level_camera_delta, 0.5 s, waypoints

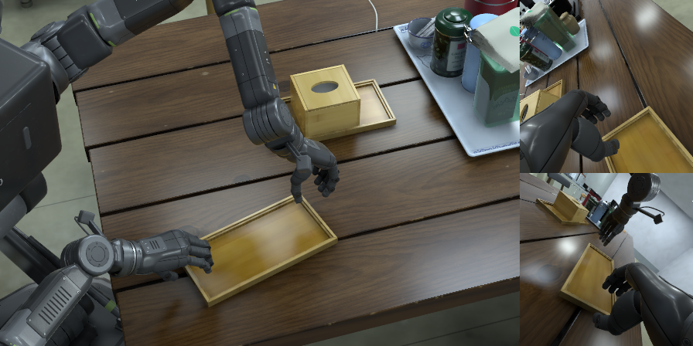R -197 1271 951, 31 94 16, 84 -35 41, 45, tips 15 17 124, 21 76 125, 4 77 125, -12 78 122, -28 79 109. L 40 1261 1109, -11 99 -11, -88 -15 -45, 42, tips 15 -18 124, 21 -75 125, 4 -75 125, -12 -76 122, -27 -78 109. Camera 2077, -4 73 68, 100 5 0

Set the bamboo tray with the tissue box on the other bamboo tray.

R508457570500488500499t501500500i500500500m500500500r500500500l500500500 L449482627507515498499t500500500i500500500m500500500r500501500l500500500
